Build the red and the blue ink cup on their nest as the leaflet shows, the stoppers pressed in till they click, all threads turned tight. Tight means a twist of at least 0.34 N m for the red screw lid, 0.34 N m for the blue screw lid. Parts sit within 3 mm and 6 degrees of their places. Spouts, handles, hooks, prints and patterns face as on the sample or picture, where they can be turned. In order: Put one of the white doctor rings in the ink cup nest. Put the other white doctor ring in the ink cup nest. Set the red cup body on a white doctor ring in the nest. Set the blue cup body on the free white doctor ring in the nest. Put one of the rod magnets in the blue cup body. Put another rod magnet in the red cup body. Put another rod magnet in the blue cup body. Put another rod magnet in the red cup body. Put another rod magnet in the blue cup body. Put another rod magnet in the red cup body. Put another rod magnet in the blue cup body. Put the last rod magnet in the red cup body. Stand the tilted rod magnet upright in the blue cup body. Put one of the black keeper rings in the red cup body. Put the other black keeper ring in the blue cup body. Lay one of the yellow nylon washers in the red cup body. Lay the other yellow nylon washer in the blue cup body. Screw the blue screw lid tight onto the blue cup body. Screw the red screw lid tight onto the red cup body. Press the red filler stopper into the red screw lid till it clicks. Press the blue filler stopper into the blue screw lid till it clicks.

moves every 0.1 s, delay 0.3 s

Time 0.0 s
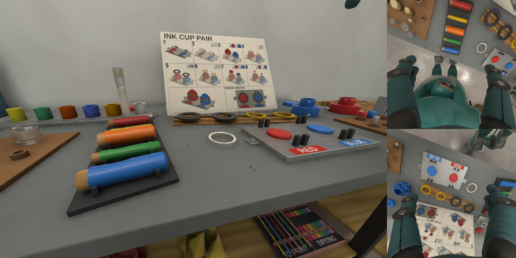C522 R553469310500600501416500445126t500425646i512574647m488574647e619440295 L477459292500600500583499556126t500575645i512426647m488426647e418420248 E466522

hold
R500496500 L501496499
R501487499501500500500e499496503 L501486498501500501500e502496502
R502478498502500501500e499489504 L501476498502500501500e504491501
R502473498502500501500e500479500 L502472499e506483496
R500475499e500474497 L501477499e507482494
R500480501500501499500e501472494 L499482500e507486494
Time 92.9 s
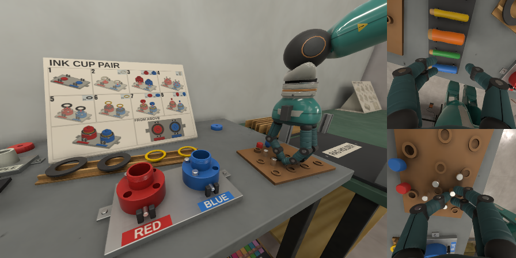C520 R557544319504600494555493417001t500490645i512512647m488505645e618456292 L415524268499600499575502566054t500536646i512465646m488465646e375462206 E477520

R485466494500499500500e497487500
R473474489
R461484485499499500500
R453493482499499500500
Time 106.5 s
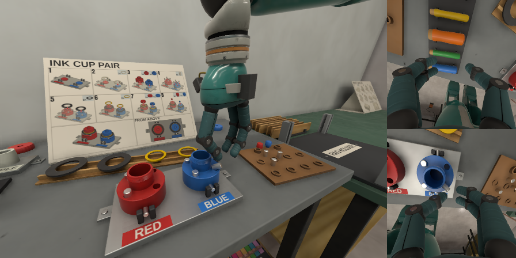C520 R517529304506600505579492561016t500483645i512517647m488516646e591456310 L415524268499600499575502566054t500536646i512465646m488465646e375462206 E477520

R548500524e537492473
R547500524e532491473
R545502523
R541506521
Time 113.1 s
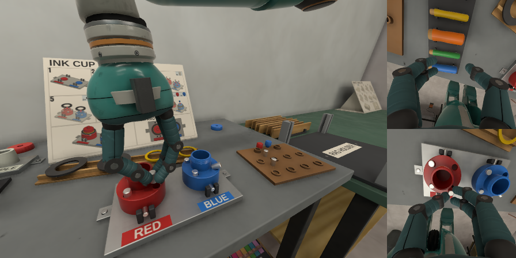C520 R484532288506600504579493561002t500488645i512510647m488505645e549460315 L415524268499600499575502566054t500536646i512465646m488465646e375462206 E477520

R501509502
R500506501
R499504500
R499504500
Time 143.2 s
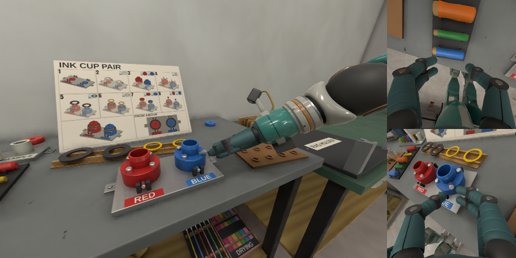C520 R510535315421555526550533580017t500482645i512516647m488516647e623468286 L412523272499600499576502565054t500536646i512465646m488465646e371461210 E477520

R497501501
R496502502e498508502
R495503503e499510502
R494503503501500500500e498510503
R493504502e497510504
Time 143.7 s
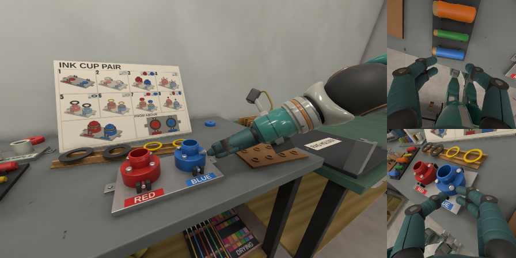C520 R509535315421555526550533580017t500482645i512516647m488516647e622470287 L412523272499600499576502565054t500536646i512465646m488465646e371461210 E477520

R494503502e497510503
R495503501e498509502
R497503501e499507501
R498502501e498505501
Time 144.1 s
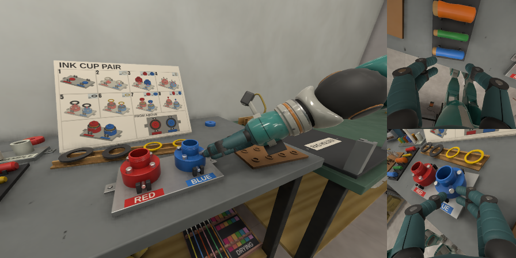C520 R507537316421555527550533580017t500482645i512516647m488516647e621474288 L412523272499600499576502565054t500536646i512465646m488465646e371461210 E477520

Re500503500
Ri500502501
hold
hold
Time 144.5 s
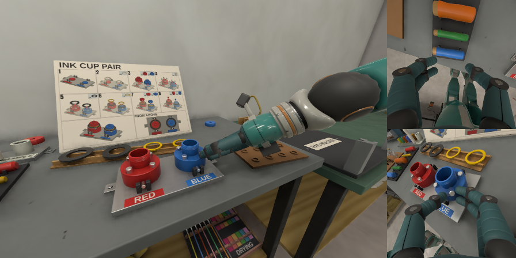C520 R506537317421555527550533580016t500482645i512515646m488516647e621476289 L412523272499600499576502565054t500536646i512465646m488465646e371461210 E477520

Rt500505500i500497501m500495500
Ri500496501
Rt500505500i500496500m500494500
Rt500505500i500495500m500494500
R500501500t500505500i500494500m500494500
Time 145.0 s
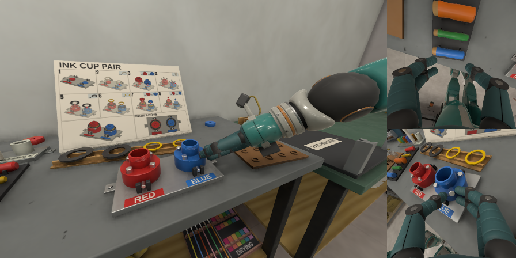C520 R506537317421555527550532580011t500485646i512513647m488513647e621477289 L412523272499600499576502565054t500536646i512465646m488465646e371461210 E477520

Rt500503500i500498500m500494500
Rt500504498i500498499m500497498
Rt500507496i500497497m500495497
Ri500496498
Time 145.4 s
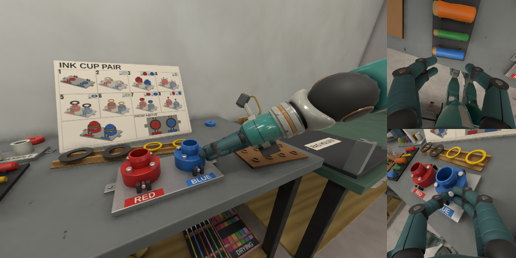C520 R506537316421555527550533580006t500487647i512510647m488509648e621476289 L412523272499600499576502565054t500536646i512465646m488465646e371461210 E477520

Rt500508497i500495498
hold
hold
R500501501
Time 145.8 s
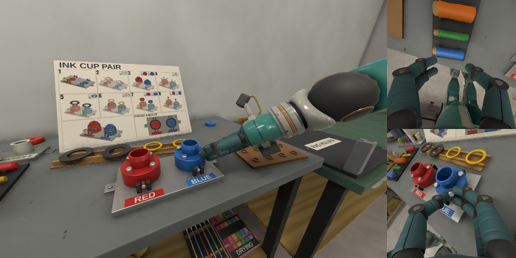C520 R506537316421555527550533580003t500488645i512510646m488507646e621477289 L412523272499600499576502565054t500536646i512465646m488465646e371461210 E477520

R500500501m500499500e501502499
R501499500e502502498
R501498500500500499500e502500498
R501496500499500498500t500503499m500499500
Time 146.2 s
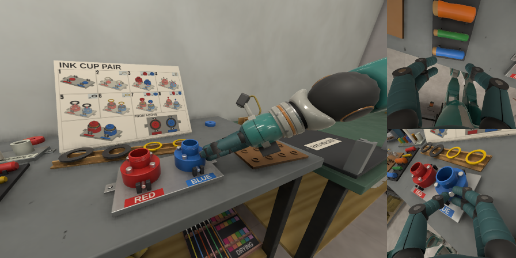C520 R506537316421555527550533580002t500489645i512510647m488506646e621477288 L412523272499600499576502565054t500536646i512465646m488465646e371461210 E477520

R501494500499500496500t500502499i500495498
R499493501496501487500
R497491501494503479500e480484522
R496492499493503476500
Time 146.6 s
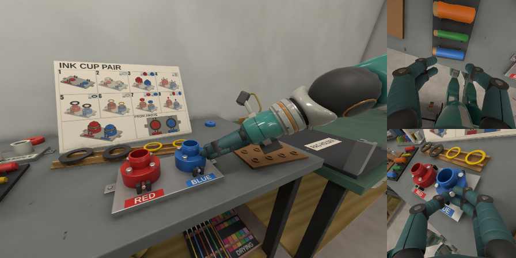C520 R507537319422558525550532580002t500489645i512510647m488505646e622476292 L414524273499600499575502566054t500536646i512465646m488465646e373462210 E477520

R496494499492502475500
R495492500492502474500
R494494500492502474500
R494495500492502475500t500504499
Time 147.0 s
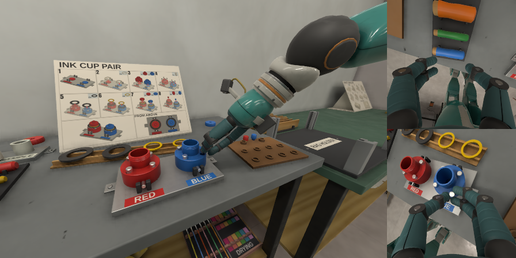C520 R506534319447583520561520576002t500489645i512510647m488505646e611470303 L414523273499600499575502566054t500536646i512465646m488465646e373462211 E477520

R494496501493502475500i500494498m500499500
R495496501494502478500t500505498e452493519
R496497501495502482500
R497498500497502487500t500503499i500495498m500501500
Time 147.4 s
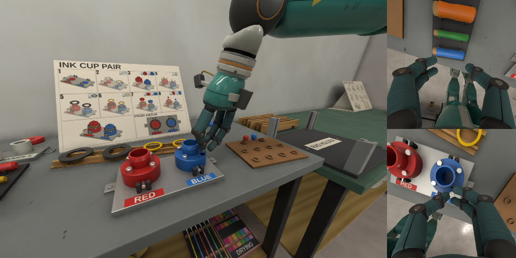C520 R504532318483598511568504573002t500489645i512510647m488505646e590470315 L414523273498600499575502566054t500536646i512465646m488465646e373462211 E477520

R498498500498501492500t500502499m500501500
R500499500499500496500
hold
R500501500
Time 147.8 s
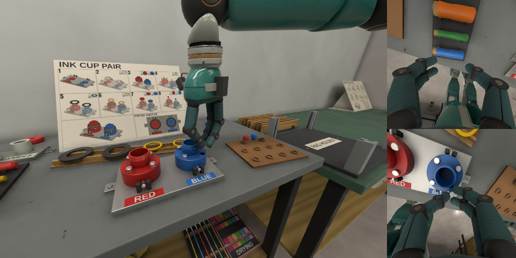C520 R503531318504600505569494572002t500489645i512510647m488505646e576467319 L414523273499600499575502566054t500536646i512465646m488465646e373462211 E477520

hold
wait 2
R499503501500504500500
R499505501500508500500
R499507501500508500500
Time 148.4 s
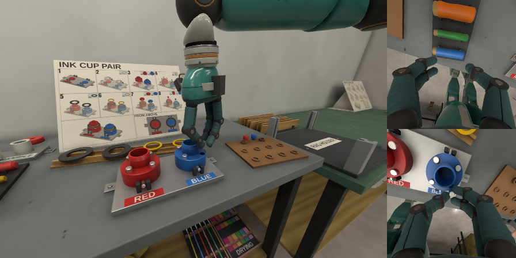C520 R502530316505600505570493572002t500489645i512510647m488505646e575467316 L412522272499600499576502565054t500536646i512465646m488465646e371461210 E477520

R499507501500506500500
R499507501
R500506500
R501505500
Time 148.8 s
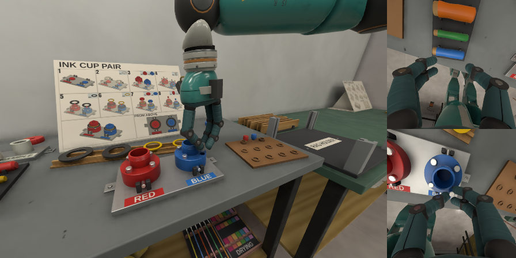C520 R502532316506600504576493564002t500489645i512510647m488505646e574468316 L412522272499600499576502565054t500536646i512465646m488465646e371461210 E477520

R500504500
R500503500
hold
hold
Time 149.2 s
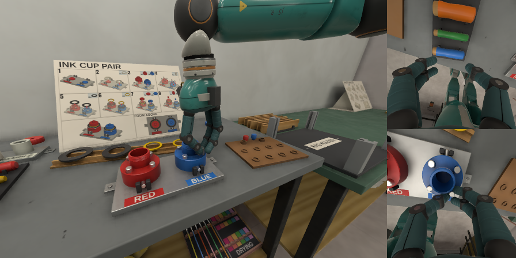C520 R502535316506600504577493563002t500489645i512510647m488505646e574470316 L412522272499600499576502565054t500536646i512465646m488465646e371461210 E477520

hold
Rt500501500i500497499 L502501505500497500500t500509500i500492500m500491500
R500500500500499500500t500501500i500499500 L506501512500494500500t500515500i500485500m500485500
Rt500498500i500502500m500502500 L510502522500490500500
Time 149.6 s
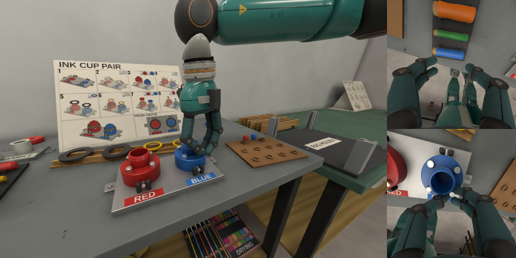C520 R502535316506600504577493563002t500489645i512510647m488505646e574470316 L412522272499600499576502565054t500536646i512465646m488465646e371461210 E477520

Rt500497500i500503500m500503500 L514502531500485500500i500492500
R500500500t500496500i500504500m500505500 L519503539500480500500i500497500
R500498500t500496500 L522503546500477500500
R501493500i500502500 L523504549500475501500
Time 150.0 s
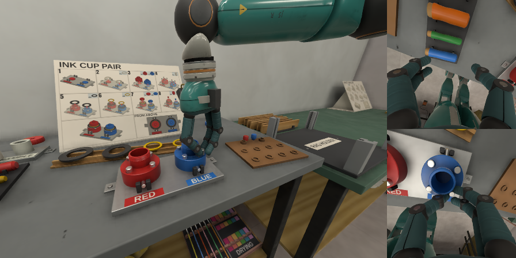C520 R502535316506600504577493564005t500487645i512512647m488507646e574470316 L416523281499600498565502576081t500550646i512451646m488452646e374464220 E477520

R503487501500501500500t500499500m500504501 L524503549501475501500
R513482504m500504501 L524503549501475500500
R525481507m500504501 L523504549501475500500
R537485511 L524504549501476501500
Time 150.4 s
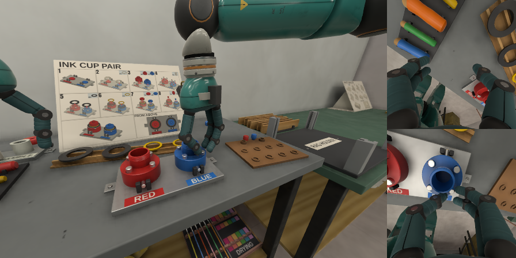C520 R503533319506600505576493564012t500484646i512515647m488511646e575469319 L428525303499600498532502595083t500551646i512451647m488451646e387468241 E477520

R546492515 L524504548501476500500
R551496517 L521508543501478500500
R552496516499500501500 L516512536501482500500
R551496516 L511515526501487500500
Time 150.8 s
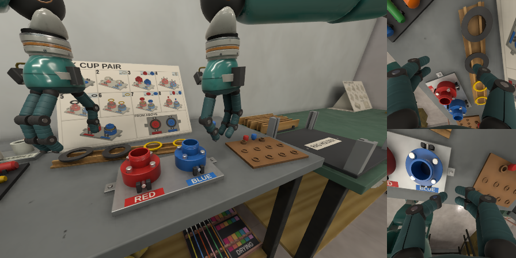C520 R519527324506600505576492564014t500484646i512515647m488514647e590464315 L438527324500600497495503600083t500551646i512451647m488451646e404470258 E477520

R551496516 L507517517501492500500
R551496516e532484472 L503515508
R551496517 L501511502501499500500
R549496516 L499505500
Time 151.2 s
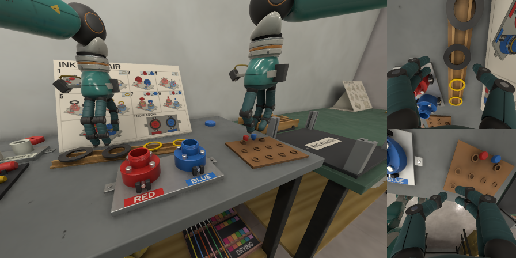C520 R540524329505600504577494563014t500484646i512515647m488514647e608458300 L443533334501600498476503597083t500551646i512451647m488451646e417472265 E477520

R545497514 L500503500
R534497511
R521498507
R510499504 L499500500
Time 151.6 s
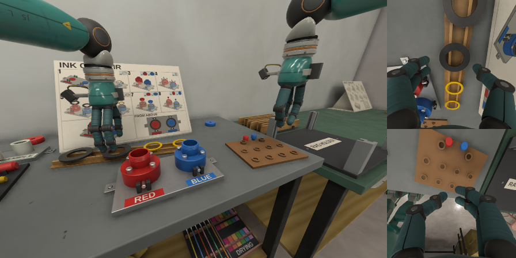C520 R562523336505600504577493563014t500484646i512515647m488514647e619453288 L443536335501600498475502597083t500551646i512451647m488451646e418474265 E477520

hold
hold
hold
L499504502
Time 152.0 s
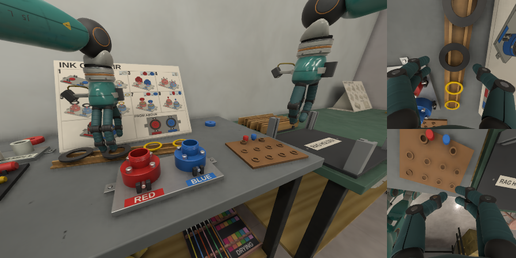C520 R568523338505600504577493563014t500484646i512515647m488514647e620452286 L443536335501600499475502597083t500551646i512451647m488451646e418474265 E477520

L499509503
L499513503
L499513503
L500512502
L500510501
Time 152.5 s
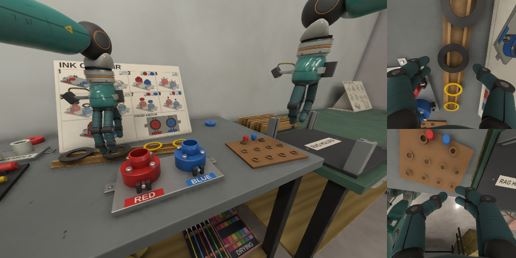C520 R568523338505600504577493563014t500484646i512515647m488514647e620452286 L443538336501600498475502597083t500551646i512451647m488451646e419476266 E477520

L500510500
L500509500
L500506500
hold
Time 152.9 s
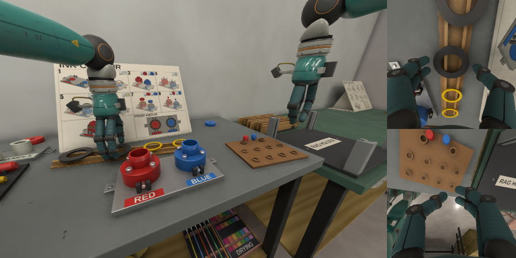C520 R568523338505600504577493563014t500484646i512515647m488514647e620452286 L443543336501600498475502597083t500551646i512451647m488451646e421478266 E477520

hold
hold
Lt500493500i500505500m500506500
hold
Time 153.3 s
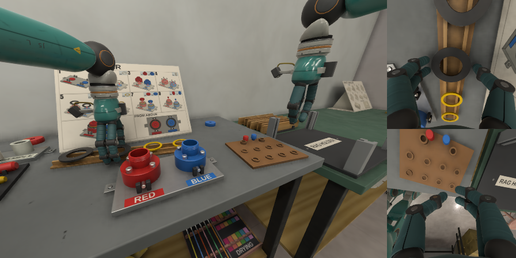C520 R568523341505600504576493564014t500484646i512515647m488514647e622453289 L443546338501600499474502596083t500551646i512451647m488451646e422480267 E477520

Lt500495500i500505500
Li500505500m500505500
Li500505500m500505500
Lt500499500i500505500m500505500
Lt500501500i500500501m500505500
Lt500497500i500501500m500501500
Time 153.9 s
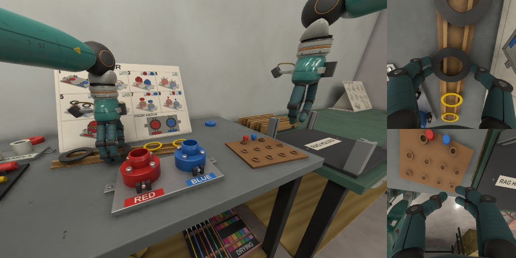C520 R568523338505600504577493563014t500484646i512515647m488514647e620452286 L443546336501600498475502597071t500545646i512457647m488458646e421479266 E477520

Lt500493500i500504500m500503500
Lt500489499i500507499m500505500
hold
Lt500490499i500508499m500508499
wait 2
L501494500
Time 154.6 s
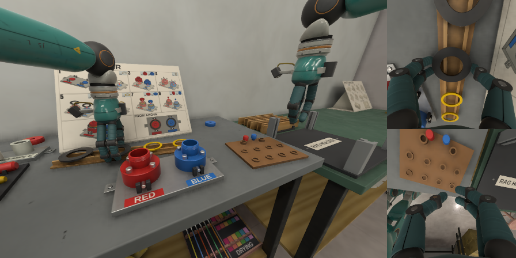C520 R568523338505600504577493563014t500484646i512515647m488514647e620452286 L443546336501600498475502597067t500543645i512458647m488460646e421479266 E477520

L501487500
L501477500
L503470497499500500500
L508467492
L515469485
L524477477
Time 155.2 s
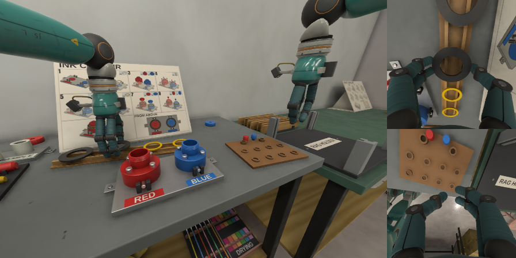C520 R568523341505600504576493564014t500484646i512515647m488514647e622453289 L444539338501600498474502596067t500543645i512458647m488460646e421475267 E477520

L531486470
L535492466
L536495465
L533497468
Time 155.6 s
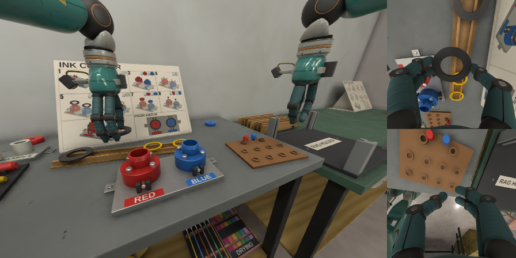C520 R568523341505600504576493564014t500484646i512515647m488514647e622453289 L452528330501600498474502596067t500543645i512458647m488460646e415470265 E477520

L527497474
L519498482
L513499489
L506499495
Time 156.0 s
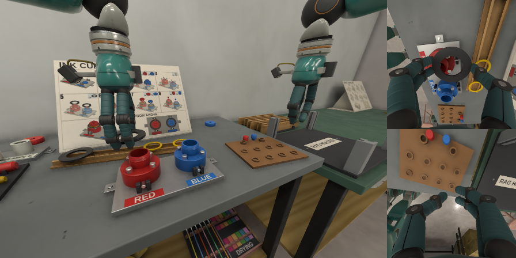C520 R568523338505600504577493563014t500484646i512515647m488514647e620452286 L466525314501600498475502597067t500543645i512458647m488460646e412469263 E477520

hold
hold
L500500500500500501500
L500500500
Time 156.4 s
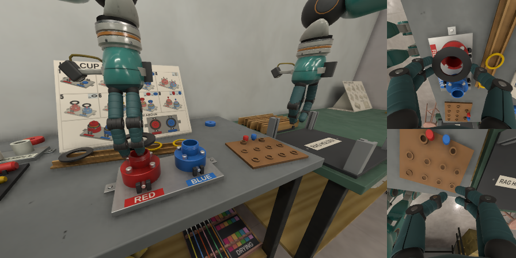C520 R568523338505600504577493563014t500484646i512515647m488514647e620452286 L471524310501600498475502597067t500543645i512458647m488460646e412469263 E477520

L500501501
L500505502
L500510503
L500514503
